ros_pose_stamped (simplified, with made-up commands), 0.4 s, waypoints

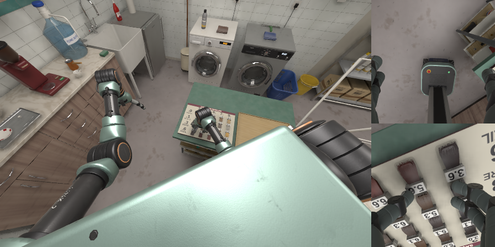R 443 -280 52, 14 -7 -99, 85 53 8, 49, tips 0 -34 146, 12 33 147, -12 32 147. L 615 93 251, 0 0 -100, 0 -100 0, 126, tips 0 75 145, 12 -74 147, -12 -74 147. Base. Head -24 60. Camera 114 -27 829, 45 -20 -87, -41 -91 0
right_pose: {position: {x: 0.4430, y: -0.2801, z: 0.0517}, orientation: {x: 0.486, y: 0.871, z: 0.001, w: 0.078}}
right_gripper: {position: 0.0494}
right_thumb: {thumb_x: 0.0000, thumb_y: -0.0345, thumb_z: 0.1459}
right_index: {index_x: 0.0115, index_y: 0.0326, index_z: 0.1468}
right_middle: {middle_x: -0.0115, middle_y: 0.0315, middle_z: 0.1468}
left_pose: {position: {x: 0.6150, y: 0.0925, z: 0.2506}, orientation: {x: -1.000, y: -0.001, z: 0.001, w: 0.000}}
left_gripper: {position: 0.1261}
left_thumb: {thumb_x: 0.0000, thumb_y: 0.0751, thumb_z: 0.1455}
left_index: {index_x: 0.0115, index_y: -0.0741, index_z: 0.1465}
left_middle: {middle_x: -0.0115, middle_y: -0.0741, middle_z: 0.1465}
base: {forward: 0.0000, left: 0.0000, turn_left: 0.000}
head: {pan: -0.419, tilt: 1.048}

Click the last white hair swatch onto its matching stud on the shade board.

right_pose: {position: {x: 0.4259, y: -0.3123, z: 0.1002}, orientation: {x: 0.486, y: 0.870, z: 0.006, w: 0.082}}
right_gripper: {position: 0.1014}
right_thumb: {thumb_x: 0.0000, thumb_y: -0.0599, thumb_z: 0.1458}
right_index: {index_x: 0.0115, index_y: 0.0584, index_z: 0.1466}
right_middle: {middle_x: -0.0115, middle_y: 0.0581, middle_z: 0.1469}
left_pose: {position: {x: 0.6145, y: 0.0919, z: 0.2514}, orientation: {x: -1.000, y: -0.001, z: 0.001, w: 0.000}}
base: {forward: -0.0001, left: 0.0003, turn_left: 0.000}
